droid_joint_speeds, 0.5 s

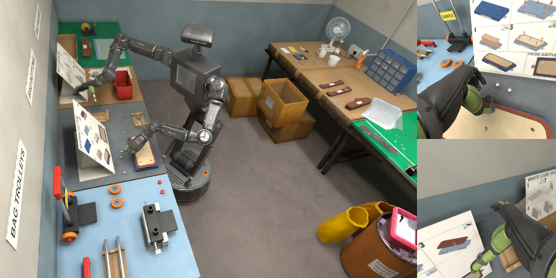R joints 106 62 -117 105 -137 70 -38, 581 -385 242, 55 18 -82, 30 -95 -1, 96, tips 15 -31 112, 21 125 112, 4 125 113, -12 125 109, -29 121 88. L joints 47 22 -64 92 22 -61 80, 552 -2 81, 7 -42 -90, -99 -12 -2, 18, tips 17 -23 107, 17 -68 108, 6 -44 74, -10 -40 66, -22 -39 60. Torso joints 471. Base. Camera 1219 944 1332, -61 -38 -70, -64 76 15

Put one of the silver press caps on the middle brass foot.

[0.00, 0.00, 0.00, 0.00, 0.00, 0.00, 0.00, 0.00, 0.000, 0.000, 0.000, 0.000, 0.000, 0.000, 0.000, 0.000, 0.000, 0.000, 0.000, 0.000, 0.000, 0.000, 0.000, -0.09, -0.25, 0.02, -0.35, -0.35, 0.02, 0.44, 0.90, 0.002, -0.015, -0.002, 0.003, 0.012, -0.004, 0.000, 0.000, -0.003, 0.000, 0.000, -0.002, 0.000, 0.000, -0.002, 0.001, 0.000, 0.000, 0.000]
